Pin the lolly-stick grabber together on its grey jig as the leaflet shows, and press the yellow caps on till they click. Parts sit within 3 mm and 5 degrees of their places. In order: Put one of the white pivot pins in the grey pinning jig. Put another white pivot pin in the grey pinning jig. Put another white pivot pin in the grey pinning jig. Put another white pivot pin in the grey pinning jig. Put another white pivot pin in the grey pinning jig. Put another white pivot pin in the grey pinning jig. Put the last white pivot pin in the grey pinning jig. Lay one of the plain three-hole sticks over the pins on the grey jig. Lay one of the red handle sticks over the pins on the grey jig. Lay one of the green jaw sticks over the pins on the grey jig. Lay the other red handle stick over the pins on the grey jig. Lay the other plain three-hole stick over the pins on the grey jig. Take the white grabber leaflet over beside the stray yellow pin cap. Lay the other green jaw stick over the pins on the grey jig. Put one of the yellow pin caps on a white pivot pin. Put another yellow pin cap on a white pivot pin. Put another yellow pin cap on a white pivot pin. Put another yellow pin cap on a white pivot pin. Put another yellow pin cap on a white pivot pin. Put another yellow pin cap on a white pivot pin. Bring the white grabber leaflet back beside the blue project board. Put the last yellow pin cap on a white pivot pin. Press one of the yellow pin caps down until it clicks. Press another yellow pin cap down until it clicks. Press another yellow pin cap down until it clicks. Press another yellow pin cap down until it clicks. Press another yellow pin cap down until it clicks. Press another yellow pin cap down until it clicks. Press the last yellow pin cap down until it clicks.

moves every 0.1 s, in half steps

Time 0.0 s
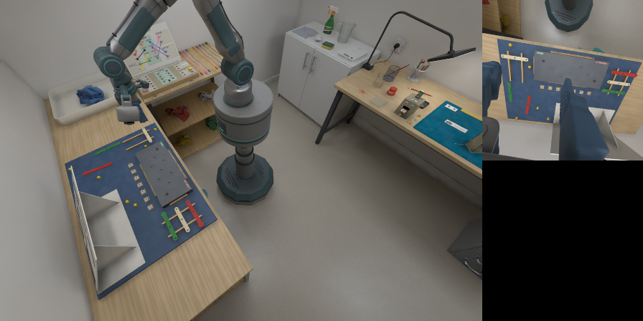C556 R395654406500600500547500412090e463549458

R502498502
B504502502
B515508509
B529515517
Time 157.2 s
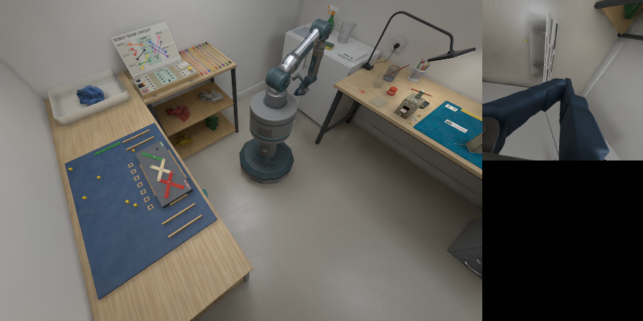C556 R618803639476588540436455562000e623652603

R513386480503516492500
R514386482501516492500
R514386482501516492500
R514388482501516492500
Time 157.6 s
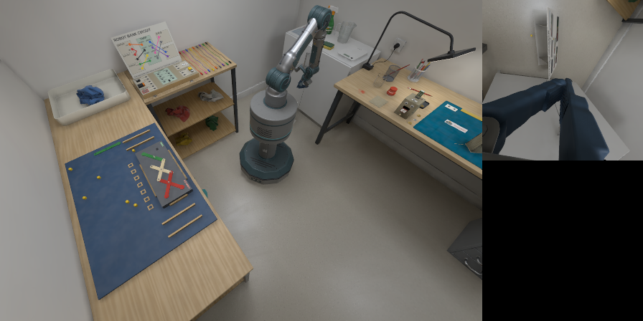C556 R621780635486589543440458568000e612630591

R513388480503516492500
R513386480501516492500
R513386480501516492500
R515386480501516492500
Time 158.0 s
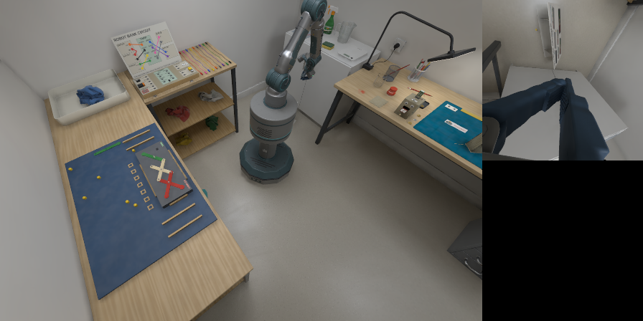C556 R623760632495589545445460574000e595613576

R515388480501516492500
R516386482501516490500
R516388482499516490500
R514392482499516492500
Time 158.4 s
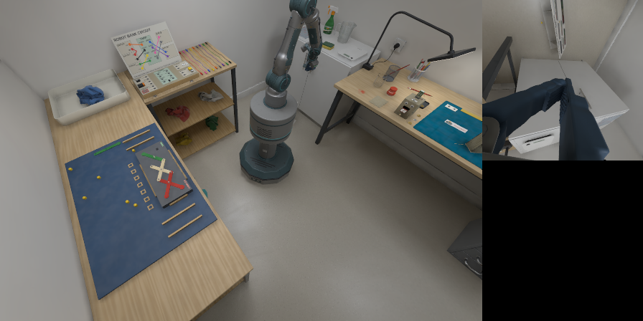C556 R627734627508589545453463580000e575604560

R514400482499514494500
R512412484499512494500
R510426486499510494500
R507440489499510494500
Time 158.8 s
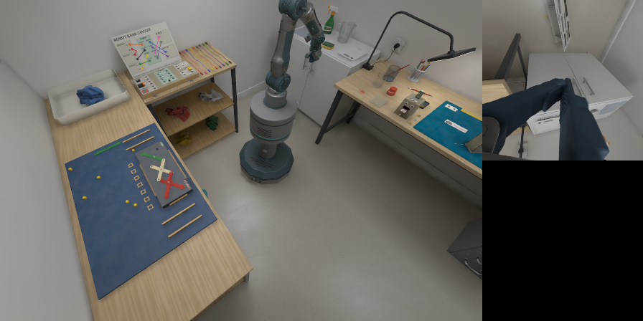C556 R629716624515589544458466584000e561601548

R505452491501508496500
R501468494
R501480496500502498500
hold
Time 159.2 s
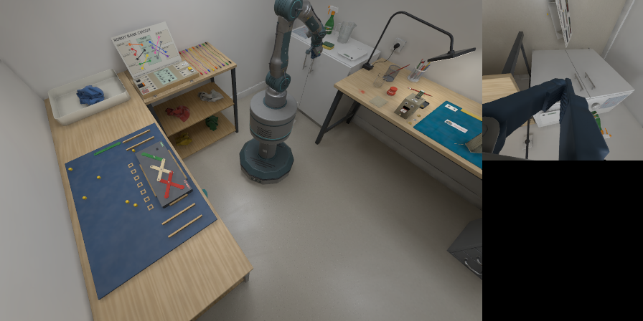C556 R630709622519588543461467586000e556601544

hold
hold
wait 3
R497498496
hold
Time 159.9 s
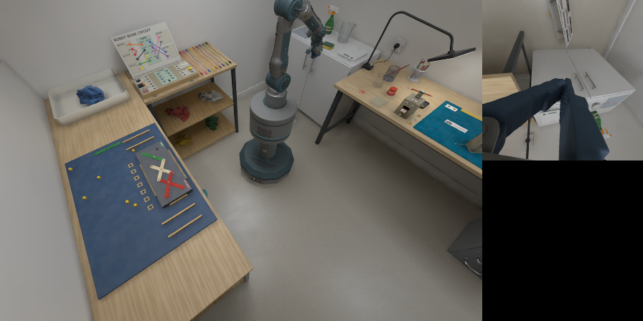C556 R630709622520588543461467586000e556601544

hold
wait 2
B500500497
B498499491
B496498484
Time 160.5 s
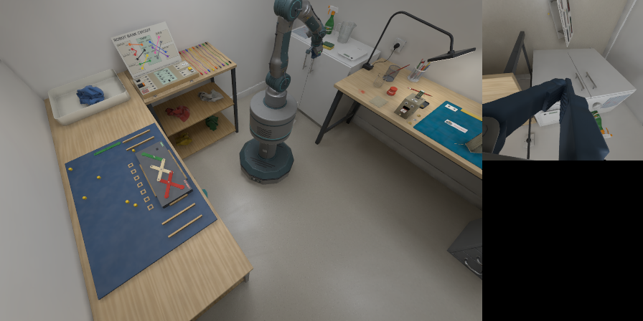C556 R631709621520588543462467586000e556601544

B495497478
B494496471
R500498500 B492495465
B490494458
